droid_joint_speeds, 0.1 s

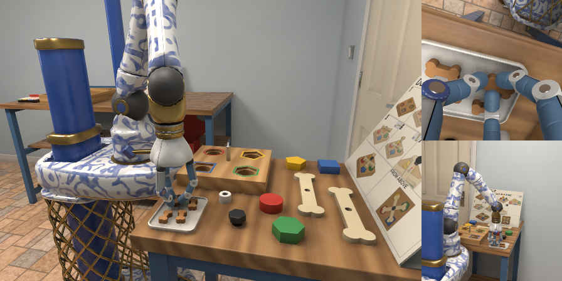R joints -1 17 -50 132 21 39 -142, 290 -227 23, 0 0 -100, 21 98 0, 11, tips 0 -13 146, 12 7 146, -12 7 146. Torso joints 510. Base. Camera 524 -727 336, -26 91 -31, 96 27 -2

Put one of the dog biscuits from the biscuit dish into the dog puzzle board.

[-0.54, -0.44, -0.30, 0.05, -0.58, 0.17, 0.68, 1.00, 0.000, 0.000, 0.000, 0.000, 0.000, 0.000, 0.000, 0.000, 0.000, 0.000, 0.000, 0.000, 0.00]
